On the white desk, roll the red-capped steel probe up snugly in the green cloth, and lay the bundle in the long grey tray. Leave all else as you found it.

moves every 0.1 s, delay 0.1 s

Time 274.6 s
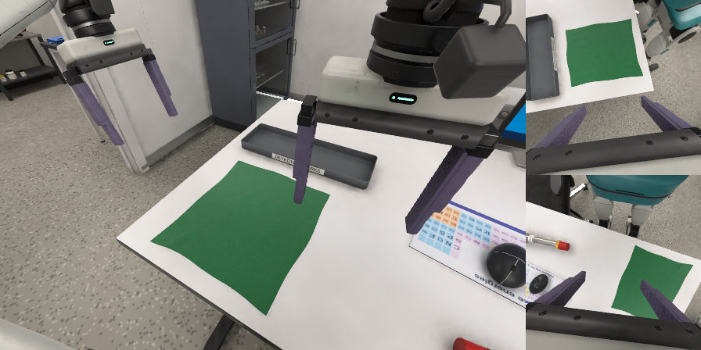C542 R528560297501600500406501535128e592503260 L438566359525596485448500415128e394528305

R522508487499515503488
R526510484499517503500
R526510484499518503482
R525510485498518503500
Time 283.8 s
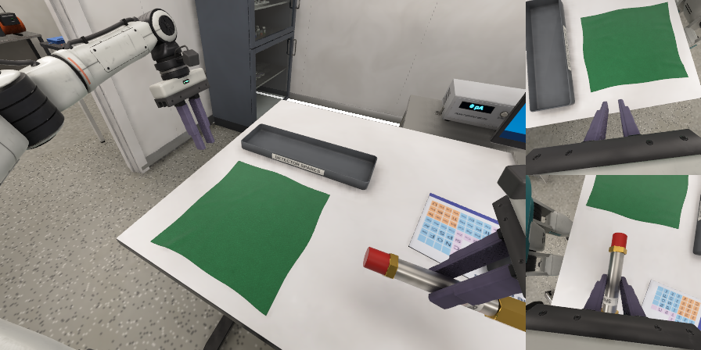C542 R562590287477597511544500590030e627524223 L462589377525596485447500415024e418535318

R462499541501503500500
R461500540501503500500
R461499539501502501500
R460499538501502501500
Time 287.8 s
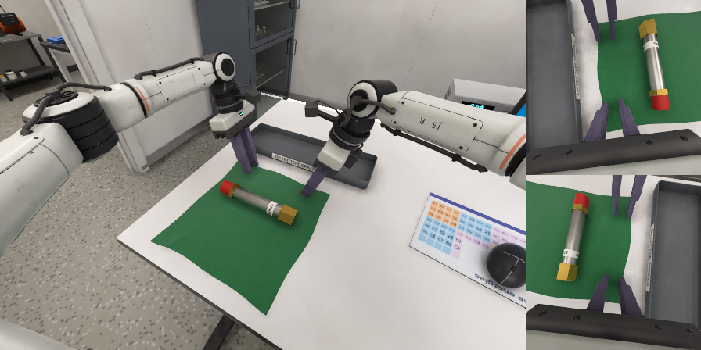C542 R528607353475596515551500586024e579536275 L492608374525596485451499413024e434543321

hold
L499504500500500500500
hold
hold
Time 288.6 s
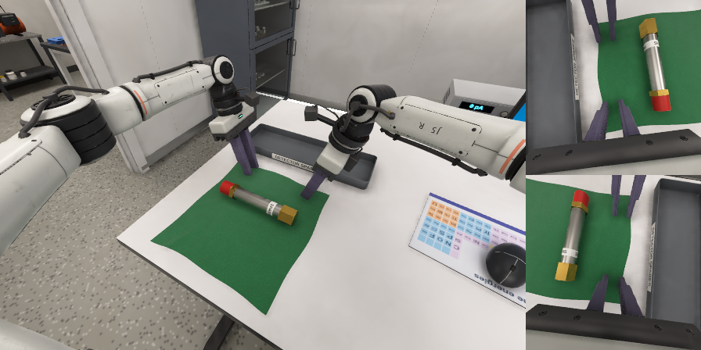C542 R528608352475596515551500586016e579536275 L492608373526595486452500412018e432544321

R498504495500500500493 L497503496500500501493
R498504497499500500493
R499504498499500500493 L498503499499500500495
R499504499499500500500
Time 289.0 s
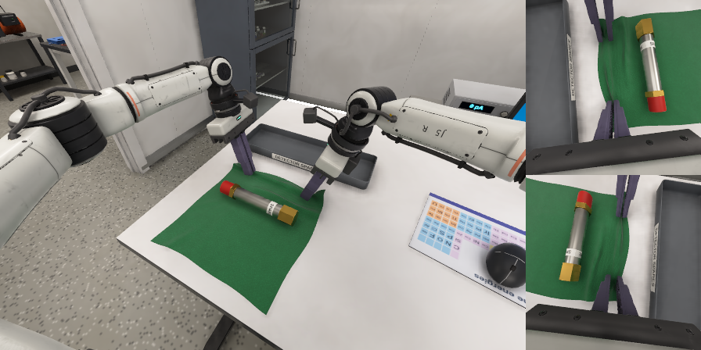C542 R527608351475595516551499586007e581536275 L491608372526596487452501412004e429544320

R499504499499500500495
hold
R500504499
hold
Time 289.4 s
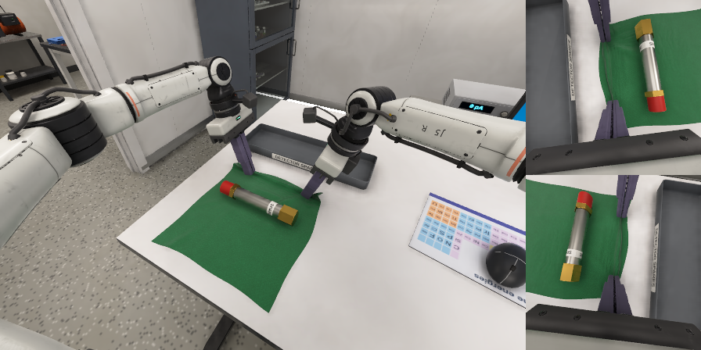C542 R527608351475595516551500586002e581536275 L491608372526595486452501412002e429544320

hold
R500499499 L498498499500502501500
R499493498 L498492498500504501500
R497482495 L497481496
R494473490e505481497 L494473492
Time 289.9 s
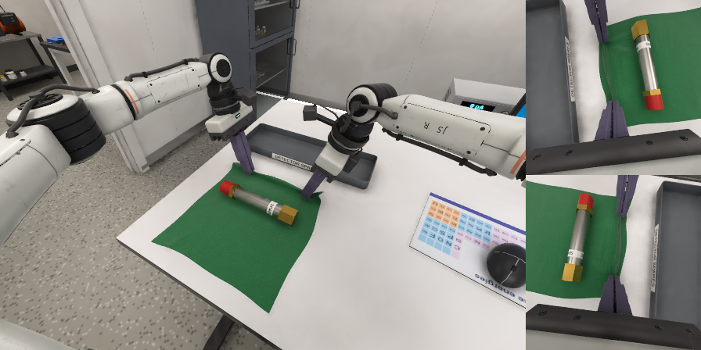C542 R526606350475596515551500586002e581535274 L490605371525596485449500414002e429543320

R490469483e508475494 L489469484
R486470476e510478493 L486470477
R481477469e511483492 L482477470
R479487464e509484493 L479487465
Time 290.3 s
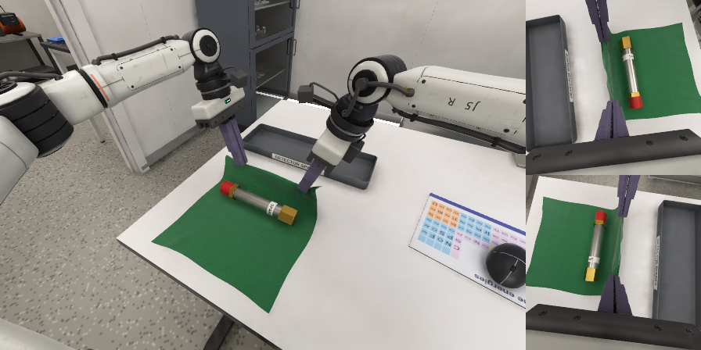C542 R521593341475596516552499586002e585526272 L485593363525596486449501414002e420539318

R478501463 L478501464
R480513466 L480513467
R486523476 L486523476
R492525486499500500513 L491526485498501500513
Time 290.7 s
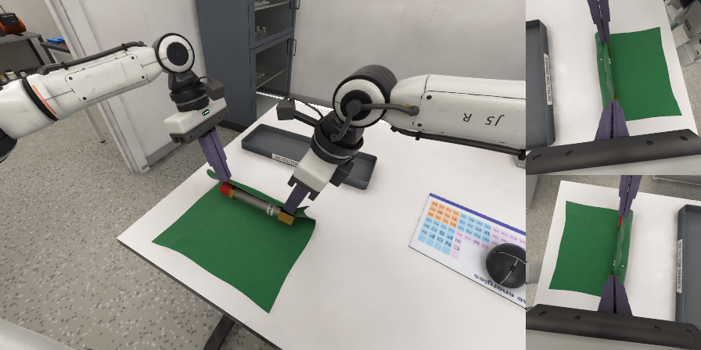C542 R513595326475596516551499586002e588521270 L477595349525596486449501414002e403540312

R496517494 L496518493
R498506498 L499507498500500500500
hold
R499499498 L499499498
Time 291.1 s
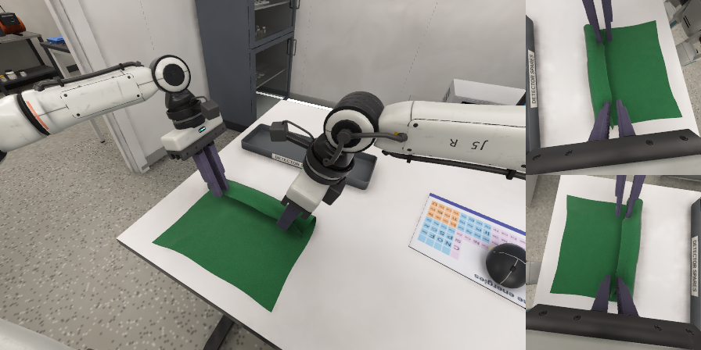C542 R511601324475596515552500586015e588524270 L475601346525596485448500414015e399542309

R492492486 L491492486
R483485472500500500505 L483486472500500500505
R478489463 L478490463e470493477
R476499461500500500504 L477499461499500500504e469495473
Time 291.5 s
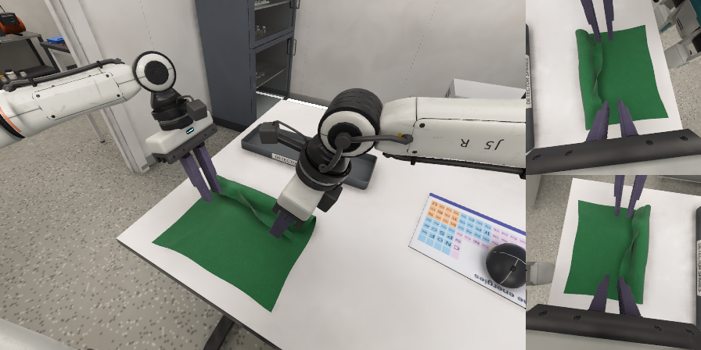C542 R505597313475596515552499586020e588519270 L469597336525596486448501414020e390541303

R476505461 L476504461499500500500e471498471
R477507462 L477507461e472499469
R481512468 L482513468e478499473
R486516477 L487517477
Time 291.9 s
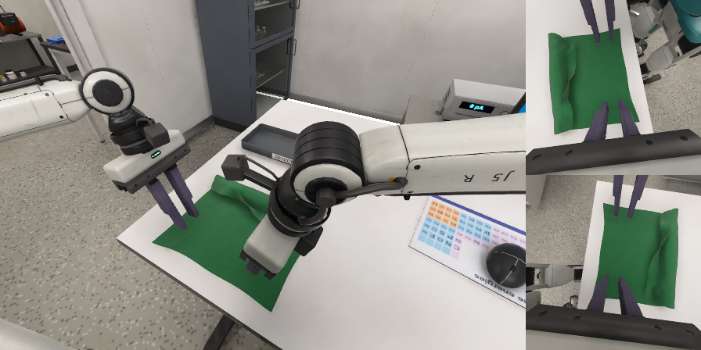C542 R495600297475596516552499586024e583516271 L459600320525596486449501414024e378540290

R493512488 L493512489
hold
L500500500
hold
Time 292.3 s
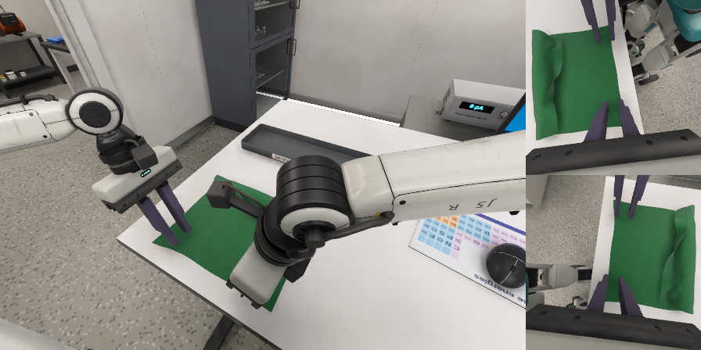C542 R493603294475596515552500586024e581517272 L457603317525596485449500414024e376540287

hold
R500500500
R501504502 L500503500
R503510506 L499509500
R504513506 L499513500
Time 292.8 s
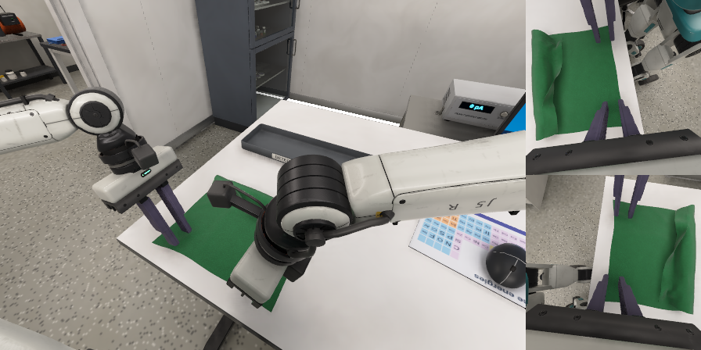C542 R493604295475596515552500586024e581518272 L457604317525596485449500414024e376540287

R502512503 L500513500
R501508502500500500496 L501509501500500500496
R502503504 L502504504
R504503506500500500490 L503502506500500500490
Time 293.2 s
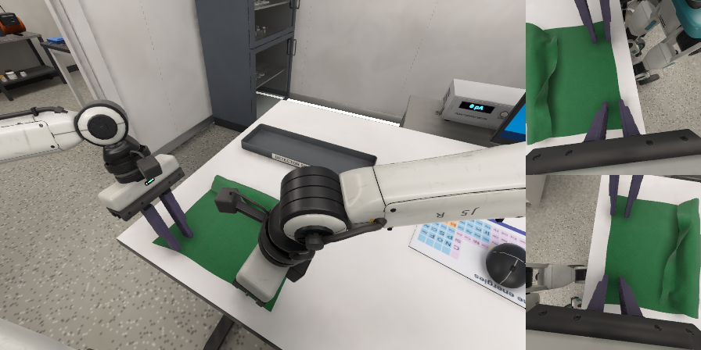C542 R494608296475596515552500586024e582521273 L457608317525596485449500414024e377541287

R504502506 L504502506
R503502504500500500493 L503502504500500500493
R502502503500500500493 L501502503500500500493
L501502501500500500495
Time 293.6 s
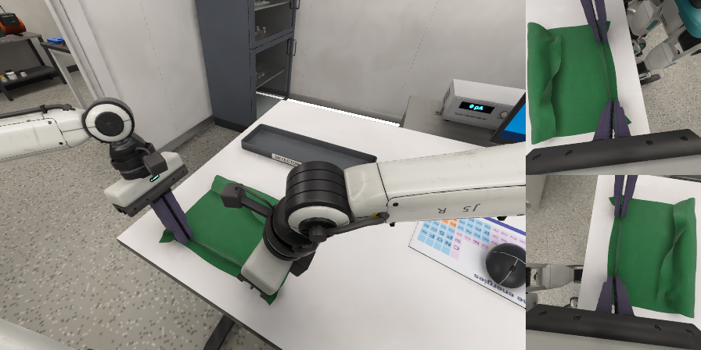C542 R496608299475595515552500586005e583521272 L459608319525596485449500414004e378541289

R501502501500500499495
L500502500
hold
hold
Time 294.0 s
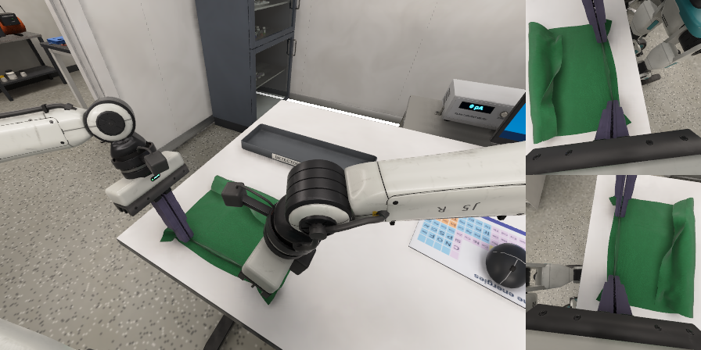C542 R496608299475596515552500586002e583521272 L459608319525596485449500414002e378541290

hold
R500498499 L499498498
R499492498 L499492498
R500481500e502487496 L500482501
R502473503 L502473504
R505468508 L506467509
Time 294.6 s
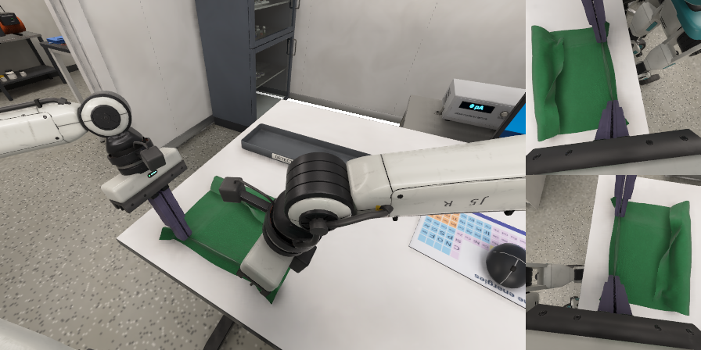C542 R496604299475596515552500586002e583519271 L459604319525596485449500414002e378541289

R508465513 L509465514
R511464518 L511465519
R514466523 L514465524
R517468529 L518468530
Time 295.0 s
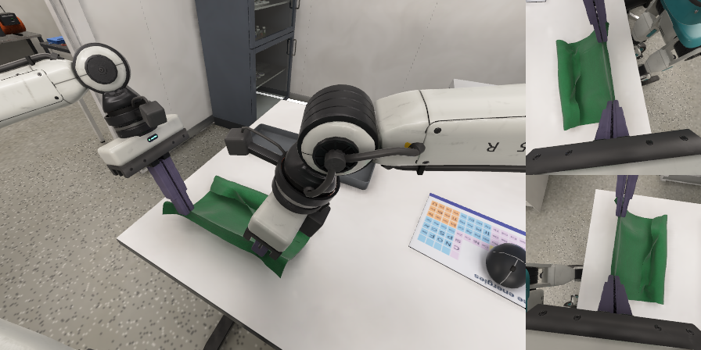C542 R499589304475596515552500586002e586513268 L462589325525596485449500414002e383539295

R520473534 L522473536e531489527
R523480538 L524480540e536489528
R525487541 L526487543e540491527
R526497543 L527497545e540494523
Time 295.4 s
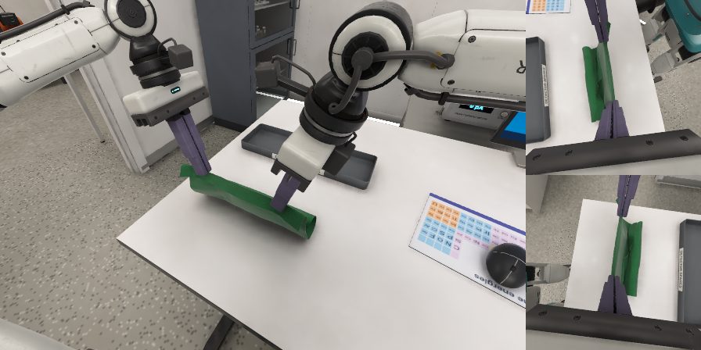C542 R508577318475596515551500586002e588512267 L471577340525595484448499414002e397534308

R525506543 L526506545
R524516540 L525516543
R522524537 L523525539
R518531531 L519532533
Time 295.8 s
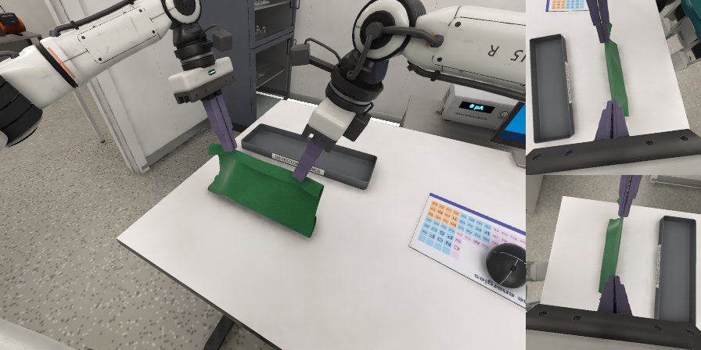C542 R519579336475596514551501586002e585518270 L483578359525595483448499414002e416533317

R514535524 L514537527
R510537517 L509540519
R506537510 L506539512
R502535504 L502536505e502514500
